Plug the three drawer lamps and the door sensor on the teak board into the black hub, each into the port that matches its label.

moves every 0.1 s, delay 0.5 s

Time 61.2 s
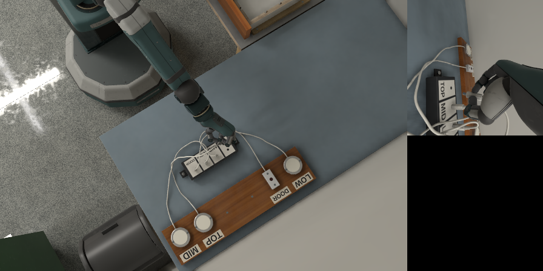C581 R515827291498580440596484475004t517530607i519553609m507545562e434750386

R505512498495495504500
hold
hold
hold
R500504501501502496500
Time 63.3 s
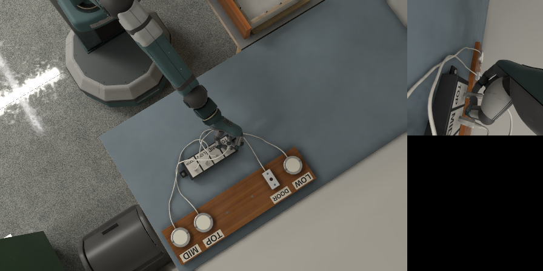C581 R521838288500568426599491491003t516532606i519554609m507545562e440757382

hold
R499503500
R500504499500500499500
hold
hold
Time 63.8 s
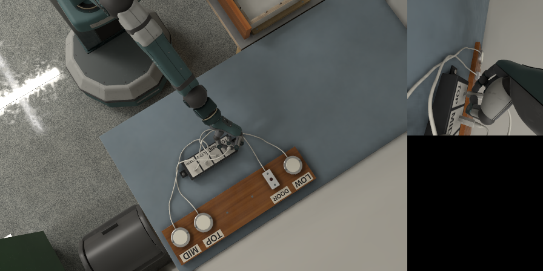C581 R520838289500568426599491491002t516533607i519555610m507545562e440757382

R499504499
R499504499500501500500t502512491i504479483m500500501
R499506499500501497500t503515489i505477480
R500507500500502495500t503516489
R500509500500502495500
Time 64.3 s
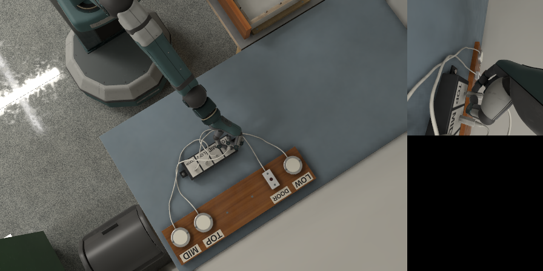C581 R520838289500567426599490491002t516533607i519555610m507545562e440757382

R501511500500502496500i505477481m500500499
R501512500500501498500
R501514499
R501515499
R501515500t505517488i505477481
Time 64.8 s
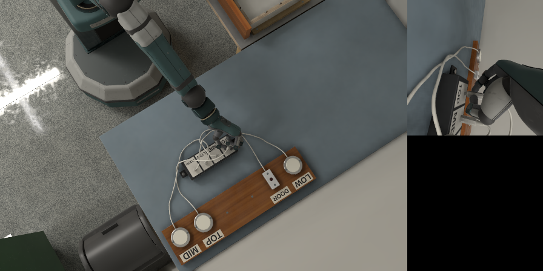C581 R520838288502567426598484489002t515533607i519555610m507545563e440757382

R501515499
hold
hold
hold
R501507500
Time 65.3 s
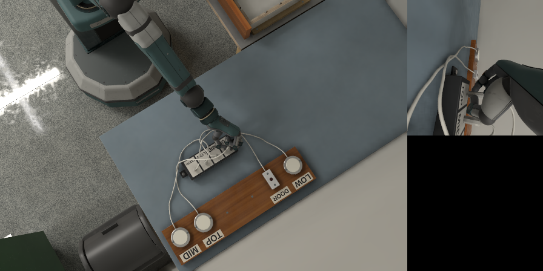C581 R520840288504566425598481488001t514534606i519555610m507545562e440758381

R501503500
R501500500
R501497500
R501497500
R501497500
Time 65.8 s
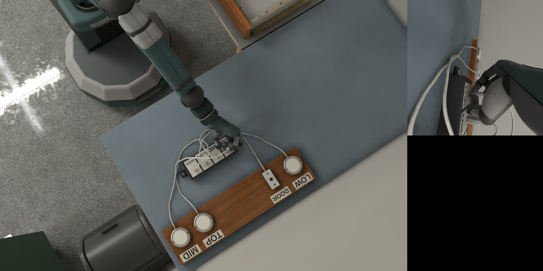C581 R520840288504566425598481488001t514534606i519555610m507545562e440758381

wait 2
R501500500t502510495i502487492
R501501500t499500500i500499500
R501502500t500498500i500502500
R501502500t500495500i499504500
Rt500490499i498514498m500499503
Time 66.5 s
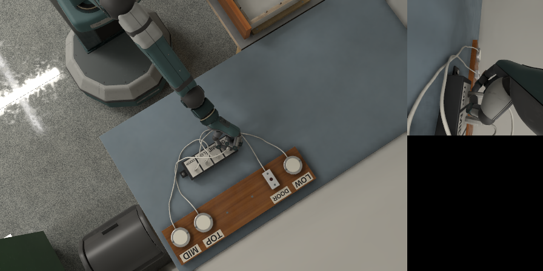C581 R520840288503567426598482488001t516534607i519554610m507545562e440757382

R501500501t500483499i497519498m500499506
R500494506t501490499i498514498m500500507
R499487513500499500500t501498500i499506499m500500506
R499478518500498500500i500500499m500500505
R499470521m500499504
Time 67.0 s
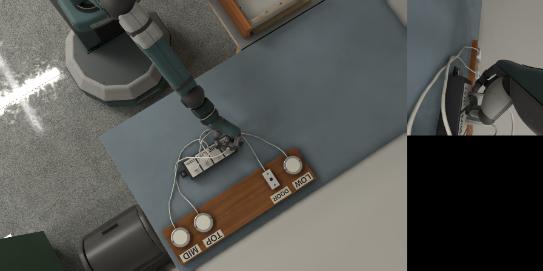C581 R520841288503567426598482488009t515528607i518560610m507545563e440758382

R499462521503499499500t501501500
R499455521506501498500
R498453517511503497500m499500501
R499453513514506496500
R500458509514507496500m500500501
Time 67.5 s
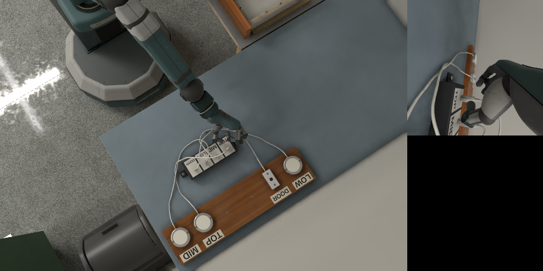C581 R520832295505567426598481490023t516521607i517573608m507544572e437751387

R500464507513507496500
R500479505
R500492502503501499500
hold
R500501499500500500500
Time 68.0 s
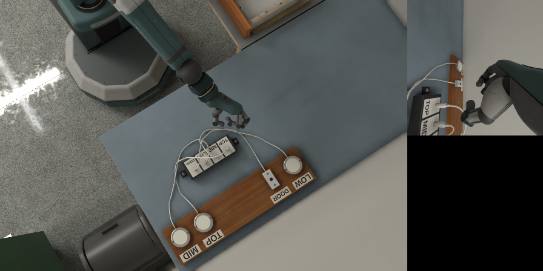C581 R520809304505579439596478480022t517521607i517573607m506543574e429741397

hold
hold
hold
hold
hold
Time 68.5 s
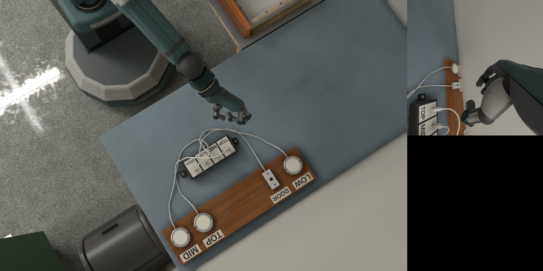C581 R520803306505583445594478475022t517521607i517573607m506543574e428740398

hold
hold
hold
hold
hold
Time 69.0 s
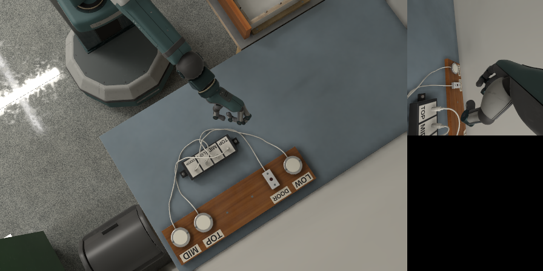C581 R520804305505583445594478475022t517521607i517573607m506543574e428740398

hold
hold
hold
hold
hold
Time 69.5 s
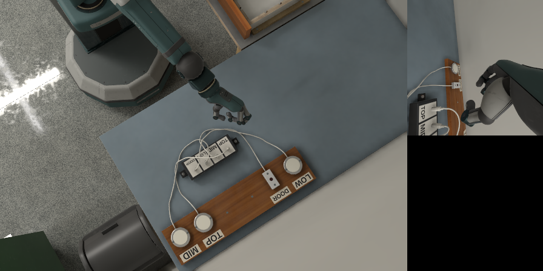C581 R520804305505583445594478475022t517521607i517573607m506543574e428740398

done
